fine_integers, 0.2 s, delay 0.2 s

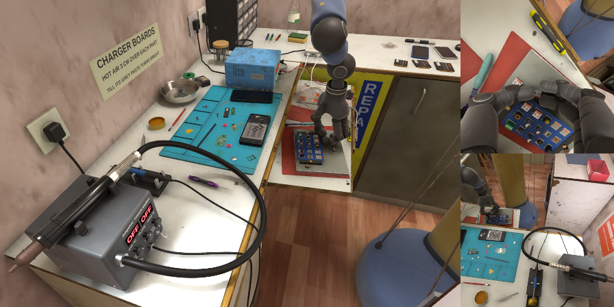R 413 -386 782, -5 -2 -100, -18 98 -1, 6, tips 0 -15 159, 15 12 160, -15 14 161. Base. Camera 943 228 1382, -21 -72 -66, -95 31 -4
41349,-38591,78213,2709,-30735,174,617,0,-1538,15939,1517,1233,15988,-1517,1425,16067,0,0,0

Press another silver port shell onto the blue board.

41344,-38585,78179,2709,-30732,173,0,0,-1213,15738,1517,910,15894,-1517,1103,15883,1,0,3
